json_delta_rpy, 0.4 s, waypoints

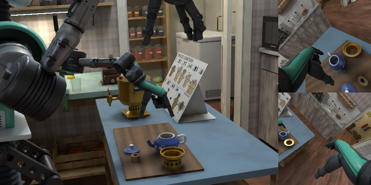R 366 -470 467, 1 0 -100, 100 1 1, 96, tips 15 -12 123, 21 106 124, 4 106 125, -13 107 122, -28 104 102. L 509 -100 151, 0 0 -100, -92 39 1, 69, tips 15 10 124, 15 -104 124, 7 -44 74, -10 -41 66, -21 -39 60. Base. Camera -4 -1128 546, 39 88 -26, 91 -41 -5

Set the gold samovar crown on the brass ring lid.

{"right": {"position": {"x": -0.2, "y": 0.2, "z": 0.1}}, "left": {"position": {"x": -12.5, "y": -122.7, "z": -43.0}, "rotation": {"roll": -0.5, "pitch": 0.0, "yaw": -16.2}, "thumb": {"thumb_x": 0.1, "thumb_y": -0.2, "thumb_z": 0.1}, "index": {"index_x": 0.1, "index_y": 0.7, "index_z": 0.2}, "middle": {"middle_x": -0.8, "middle_y": 0.3, "middle_z": -0.4}, "ring": {"ring_x": -0.1, "ring_y": -0.1, "ring_z": 0.1}, "little": {"little_x": 0.4, "little_y": 0.1, "little_z": 0.0}}, "base": {"forward": 0.0, "left": 0.1, "turn_left": 0.0}}
